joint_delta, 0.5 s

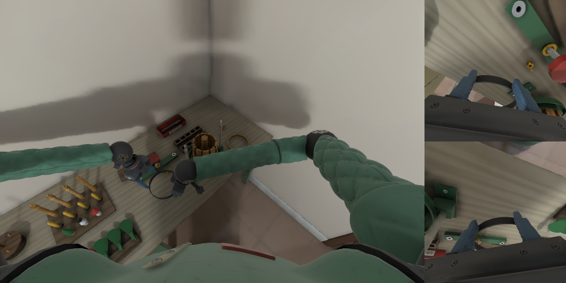R joints 56 21 -101 119 41 -71 31, 445 159 113, 9 30 -95, -96 28 0, 68. L joints 58 70 -97 123 73 -54 -54, 487 300 115, -9 -30 -95, 96 -30 0, 70. Torso joints 851. Base. Head 0 52. Camera 137 5 862, 61 0 -79, 0 -100 0

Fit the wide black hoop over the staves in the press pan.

R564498564583575435538499 L573550550584602430506499 T499 E500499
